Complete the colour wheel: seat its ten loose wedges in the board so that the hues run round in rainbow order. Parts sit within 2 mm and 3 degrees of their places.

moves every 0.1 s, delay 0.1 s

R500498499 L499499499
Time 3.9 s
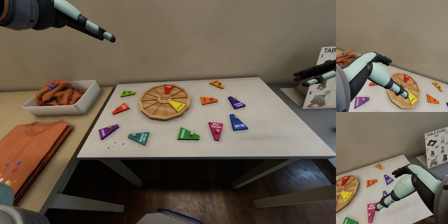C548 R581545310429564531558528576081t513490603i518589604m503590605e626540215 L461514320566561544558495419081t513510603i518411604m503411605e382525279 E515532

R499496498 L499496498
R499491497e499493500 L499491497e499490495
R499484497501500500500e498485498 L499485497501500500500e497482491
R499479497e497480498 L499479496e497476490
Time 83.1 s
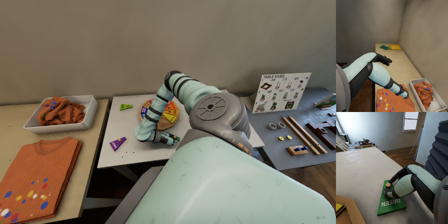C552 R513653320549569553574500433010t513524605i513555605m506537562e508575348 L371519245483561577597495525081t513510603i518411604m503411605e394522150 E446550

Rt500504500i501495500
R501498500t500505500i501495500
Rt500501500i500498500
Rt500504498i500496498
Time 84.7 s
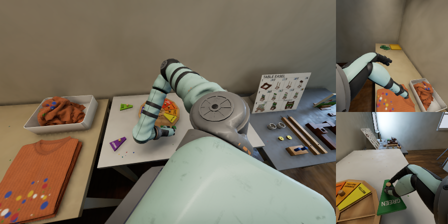C552 R506638328516571569597503475003t513528605i513550605m506537556e504563350 L371519245483561577597495525081t513510603i518411604m503411605e394522150 E446550

R490498516499472502500
R490498516499473502500
R489499516499473502500
R489499517499472502500e528503506
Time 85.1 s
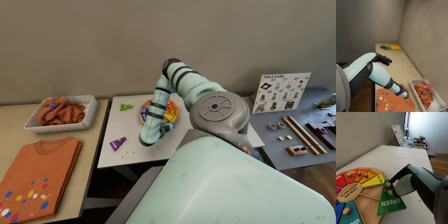C552 R499638335484572567598505517003t513528605i513550605m506537556e506563351 L371519245483561577597495525081t513510603i518411604m503411605e394522150 E446550

R490499518499472502500
R490499518498473502500
R490499518498473501500
R490499518499473501500
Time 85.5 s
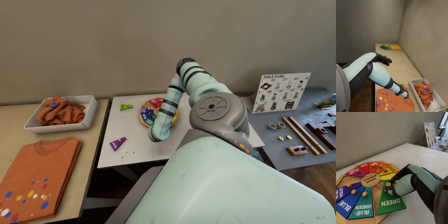C552 R493638343457573553583508555003t513528605i513550605m506537556e520563353 L371519245483561577597495525081t513510603i518411604m503411605e394522150 E446550

R490504515499477501500
R492509512499482501500
R495511507499488501500
R499509503499494500500
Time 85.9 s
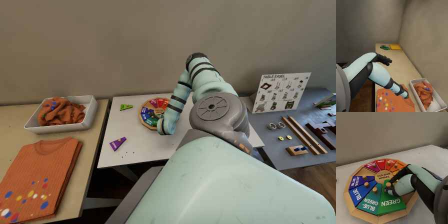C552 R488641349443573536562510578003t513528605i513550605m506537556e530558354 L371519245483561577597495525081t513510603i518411604m503411605e394522150 E446550

R500505500
hold
hold
R501498500
R501499500
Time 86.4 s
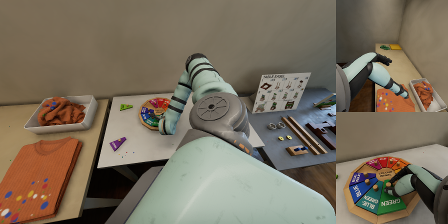C552 R488644349442574534559510580003t513528605i513550605m506537556e530559354 L371519245483561577597495525081t513510603i518411604m503411605e394522150 E446550

R501503501498499499500
R500507501497498497500
R500506501
R501504501499500499500
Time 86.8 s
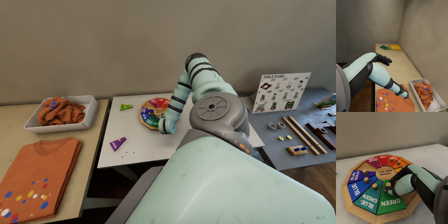C552 R488646349443576531558511581003t513528605i513550605m506537556e529559354 L371519245483561577597495525081t513510603i518411604m503411605e394522150 E446550

R501502502500500500500
R501500503502500500500
R501501502505500499500
R501502499508500499500
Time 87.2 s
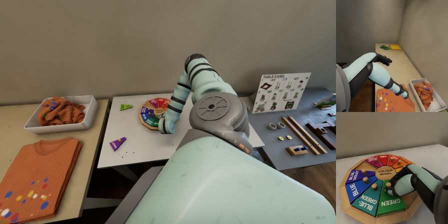C552 R488647351444576532558509581003t513528605i513550605m506537556e529559354 L371519245483561577597495525081t513510603i518411604m503411605e394522150 E446550

R500503498508500500500
R500503497507500500500
hold
hold
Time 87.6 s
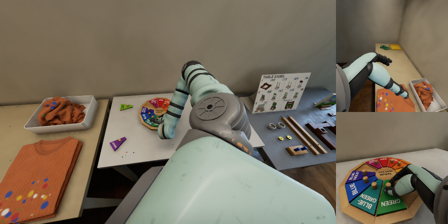C552 R488649350444573540558500581003t513527605i513549605m506537556e526566353 L371519245483561577597495525081t513510603i518411604m503411605e394522150 E446550

hold
hold
Rt500503499i500497499
R501499500500500499500t500499500i500499500
Ri500501500
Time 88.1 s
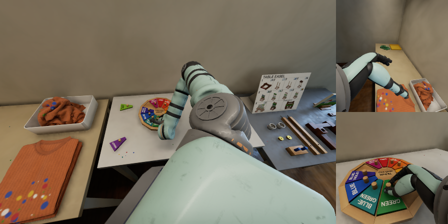C552 R488649350444573540558500581004t513527605i513550605m506537556e526566353 L371519245483561577597495525081t513510603i518411604m503411605e394522150 E446550

R500499499499500499500t500499500i500502500
R500498499499500499500t500498500i500503500
R501498500499500499500t500497500i500503500
R501498500499500499500t500492500i500508500m500500502
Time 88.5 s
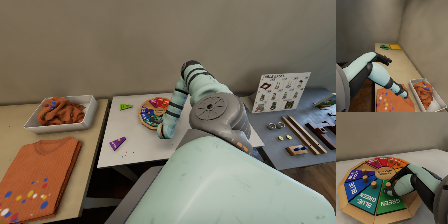C552 R488649350446574539558500581007t513525605i513552605m506537556e526566353 L371519245483561577597495525081t513510603i518411604m503411605e394522150 E446550

R500496499499500499500i500509500m500499504
R500490499500500499500m499500504
R500484499m499500504
R494481495500498500500m500500503
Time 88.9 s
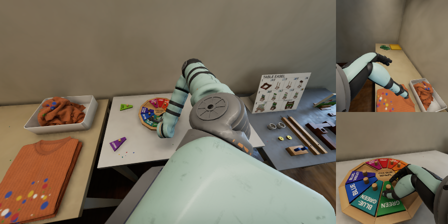C552 R488646350447575539558499581018t513518605i513561606m505537559e526564353 L371519245483561577597495525081t513510603i518411604m503411605e394522150 E446550

R487482489500497500500m500500502
R476489481500494500500e480503499
R465495474500491500500m500500501
R459498469499490499500
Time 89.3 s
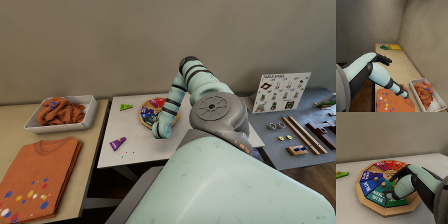C552 R479640344444575535552499585019t513517605i513561606m505537562e523562353 L371519245483561577597495525081t513510603i518411604m503411605e393522150 E446550

R456499467499490499500
R456499467500489500500
R456498466500488500500
R456498467499489500500
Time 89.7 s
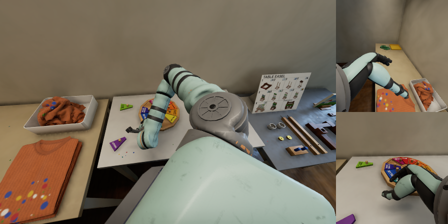C552 R460641329441576525538499592019t513517605i513562606m505536562e507568350 L371519245483561577597495525081t513510603i518411604m503411605e394522150 E446550

R458501468499490500500
R464507472499490500500
R472513478500492500500
R484514487500495500500
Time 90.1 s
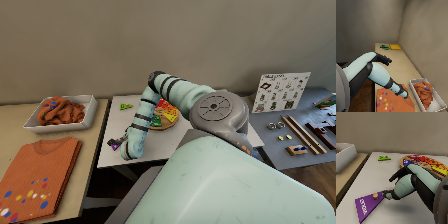C552 R442643316438577516524500597019t513517605i513562606m505536562e492572342 L371519245483561577597495525081t513510603i518411604m503411605e394522150 E446550

R494513494
R499507498
hold
hold
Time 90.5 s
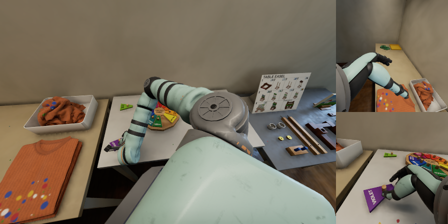C552 R439648313438577514521500598019t513517605i513562606m505536562e488576338 L371519245483561577597495525081t513510603i518411604m503411605e394522150 E446550

hold
R497504502t500504500i500497500
R493510503t500506500i500495500
R494510502t500506500i500495500
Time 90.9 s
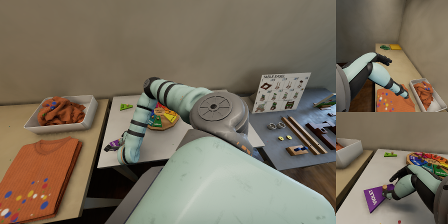C552 R437650314438577514521500598017t513519605i513560606m505536562e487576338 L371519245483561577597495525081t513510603i518411604m503411605e394522150 E446550

R495507500t500506500i500494500
R498504500t500505500i500494500
Rt500505500i500494500
Rt500505500i500494500
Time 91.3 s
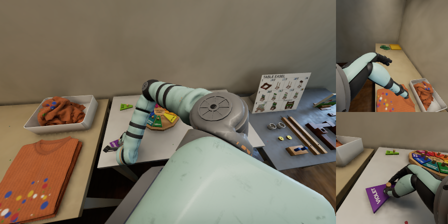C552 R435653315438577514521500598007t513526605i513553606m505536562e486578336 L371519245483561577597495525081t513510603i518411604m503411605e394522150 E446550

Rt499506500i500494500
Rt500503499i500496499
Rt500507497i501493497m500500498
Rm500500497
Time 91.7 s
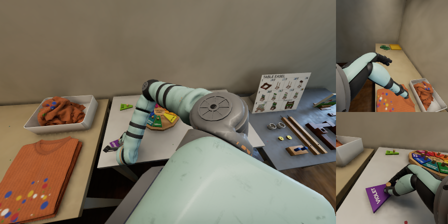C552 R435653315438577514521500598003t513528605i513551606m505536562e486578336 L371519245483561577597495525081t513510603i518411604m503411605e394522150 E446550

R501496500t501510497i502491497
R501486500t501509498m500500497
R502475501
R505467507499504500500
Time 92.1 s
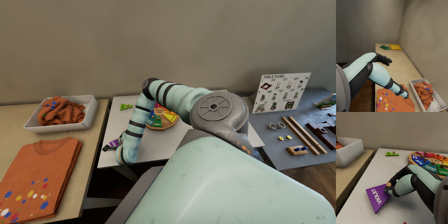C552 R435649315438577514521500598003t513528605i514550606m505537559e486577337 L371519245483561577597495525081t513510603i518411604m503411605e394522150 E446550

R510466514499509500500m500500497
R517477525499516501500
R523491536499523502500
R527498543500527503500
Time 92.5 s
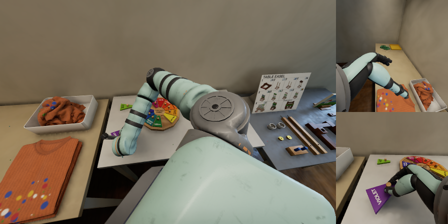C552 R441638323441577523539502592003t513528605i514550606m505537556e490569343 L371519245483561577597495525081t513510603i518411604m503411605e394522150 E446550

R528499546500529503500
R529499547500530502500
R529499547500530502500
R528499546500529503500
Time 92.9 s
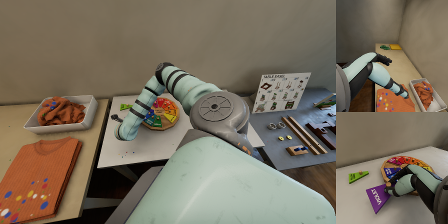C552 R453638344453575547574505567003t513528605i514550606m505537556e499566347 L371519245483561577597495525081t513510603i518411604m503411605e394522150 E446550

R527499546500529503500
R527499547501529502500
R527500545501529502500
R523505539501525502500
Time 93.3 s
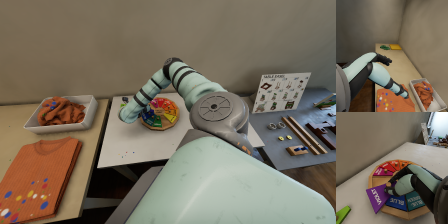C552 R466638366475573563596508528003t513528605i514550606m505537556e507563351 L371519245483561577597495525081t513510603i518411604m503411605e394522150 E446550

R518509530501519502500
R511510518501511501500
R506509508500505500500t502509498i500492498m500501499
R503504502
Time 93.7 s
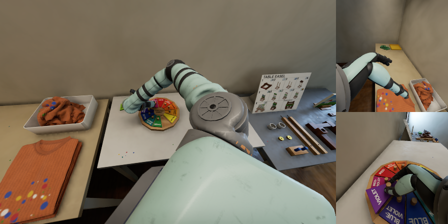C552 R473643377490572568599510504003t513528605i514550606m505537556e509565351 L371519245483561577597495525081t513510603i518411604m503411605e394522150 E446550

R501500499
hold
hold
R501504499503499500500
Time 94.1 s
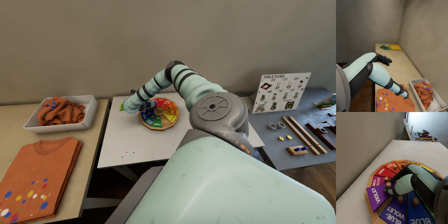C552 R473643378491573568599510503003t513529605i513551606m505538555e509566351 L371519245483561577597495525081t513510603i518411604m503411605e394522150 E446550

R501509499506498500500
R501508498
R501504498
R503501497
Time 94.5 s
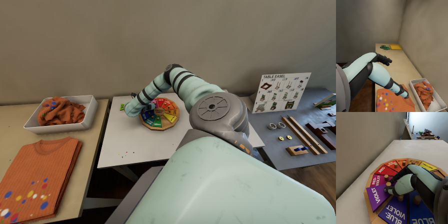C552 R474647377490569572599509505003t513529605i513551606m505538555e508568350 L371519245483561577597495525081t513510603i518411604m503411605e394522150 E446550

R504500497499500499500
R503500498497500496500
R501501500495500493500
R499501501495500493500
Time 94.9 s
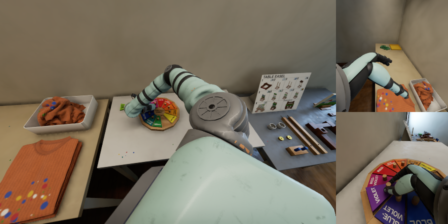C552 R474648377492571570600505505003t514528605i513550606m505538555e508569349 L371519245483561577597495525081t513510603i518411604m503411605e394522150 E446550

R499501501496500495500
R499500500498500497500
hold
hold
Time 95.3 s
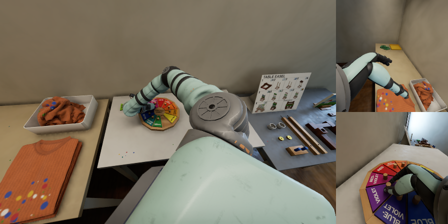C552 R474649377498575566600499505003t514528605i513550606m505538555e505570348 L371519245483561577597495525081t513510603i518411604m503411605e394522150 E446550

R501499500
Rt500507498i501493498
Rt500502499i500498499
R501499500499500500500t500499500i500501500
Rt500499500i500501500
R501499500499500500500t500498500i500502500
R501499500498500500500t500498500i499503500
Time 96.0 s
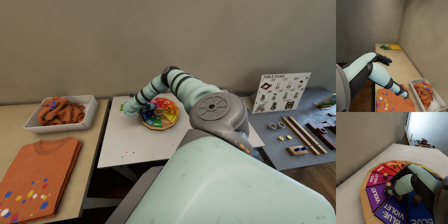C552 R474649377498576565600499505005t514527605i513551606m505538555e505570348 L371519245483561577597495525081t513510603i518411604m503411605e394522150 E446550

R501498500t500494500i500505500m500500501
R501497500499500500500t499489499i500509499m500501503
R501496499499500500500t499490499m500499505
R501490499499500500500t499495499
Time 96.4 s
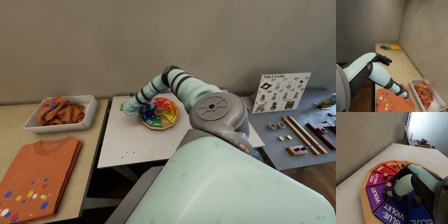C552 R474649377498577564600499505013t513522605i513556606m506538556e506570349 L371519245483561577597495525081t513510603i518411604m503411605e394522150 E446550

R499483499i500502500m500499504
R494481500501498500500m500500503
R487482500502496500500
R474489499504494501500
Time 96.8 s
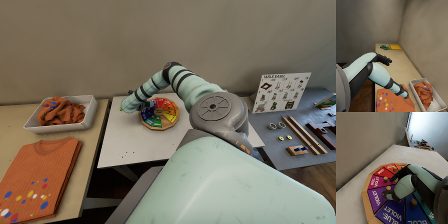C552 R473643377497577563600499507020t513517604i513562605m506537561e506566350 L371519245483561577597495525081t513510603i518411604m503411605e394522150 E446550

R463496499505492501500
R457499499506490502500t500501500
R455499498507489502500
R454500498507489502500
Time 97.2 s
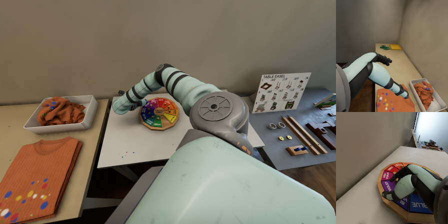C552 R457641377488573567598499518020t513517604i513562605m506537562e497568346 L371519245483561577597495525081t513510603i518411604m503411605e394522150 E446550

R456502499507489503500
R463508499506490503500
R471514499504492502500
R482515499502495502500
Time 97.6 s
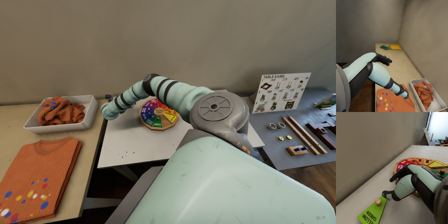C552 R438642377476566572595500533019t513517604i513562605m506537562e486574337 L371519245483561577597495525081t513510603i518411604m503411605e394522150 E446550

R492513499501497501500
R499507500
hold
R502499500
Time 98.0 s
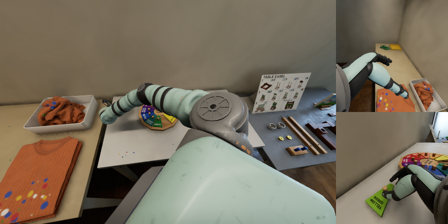C552 R432648377472564572593500537019t513517604i513562605m506537562e482579331 L371519245483561577597495525081t513510603i518411604m503411605e394522150 E446550

hold
R501500500t500502500i500498500
R500505503t500504500i500495500
R499509506
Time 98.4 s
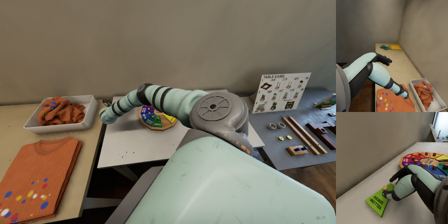C552 R432649378471564571593500537018t513518604i513561605m506537562e481580331 L371519245483561577597495525081t513510603i518411604m503411605e394522150 E446550

R498510507t500504500i500495500
R499507506t500503500i500495500
R500503502t500503500i500495500
R501500500t500503500i500495500
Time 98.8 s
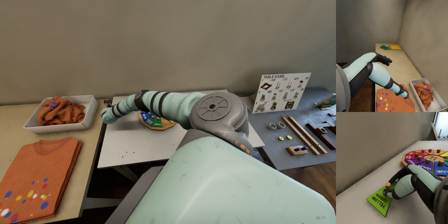C552 R431653381472564572593500537011t513522604i513555605m506537562e479584326 L371519245483561577597495525081t513510603i518411604m503411605e394522150 E446550

Rt499503500i500495500
Rt500503500i501495500
Rt500504500i501495500
Rt500499500i500499500
